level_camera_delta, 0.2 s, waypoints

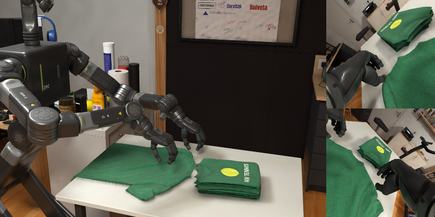R 7 615 1229, 10 100 0, 99 -10 -8, 24, tips 14 28 124, 23 67 127, 3 65 126, -12 66 122, -28 68 109. L 133 674 1461, 13 99 -6, -91 14 40, 26, tips 14 -27 124, 21 -67 125, 4 -67 125, -13 -68 122, -28 -70 109. Base. Camera 1531, 0 32 95, 100 0 0

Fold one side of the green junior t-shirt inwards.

R495493503500499501512t501494501i499506500m500507500r500506500l500506500 L500494501501500501501t500500500i500500500m500500500r500500500l500500500 B500500500
